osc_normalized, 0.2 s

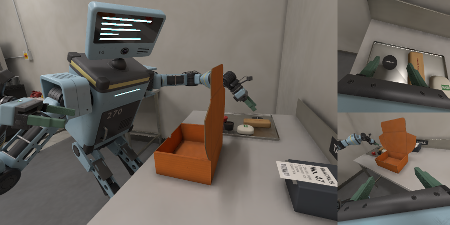R 330 -379 243, 61 72 -34, 77 -63 4, 110. L 686 432 82, 67 10 -74, 15 -99 0, 74. Base. Camera 828 -599 376, -54 78 -30, 83 55 -8

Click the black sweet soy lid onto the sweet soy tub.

[0.000, 0.000, 0.000, 0.000, 0.000, 0.000, -1.00, 0.057, 0.039, -0.003, 0.001, -0.002, 0.027, -0.35, 0.000, 0.000, 0.000]
